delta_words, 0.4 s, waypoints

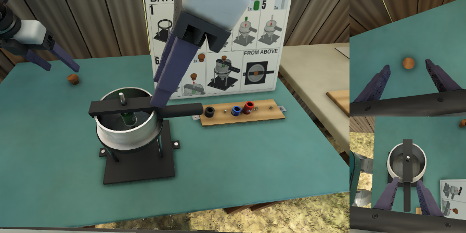R -23 184 203, -37 93 1, 2 0 100, 45. L -373 316 450, 4 92 40, 100 0 -8, 88. Base. Camera 396, 0 79 61, 100 0 0

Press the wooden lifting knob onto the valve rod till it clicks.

R right 96 down 21 away 8 cw 14 open 4 L right 0 tipaway 0 close 29 B500500500
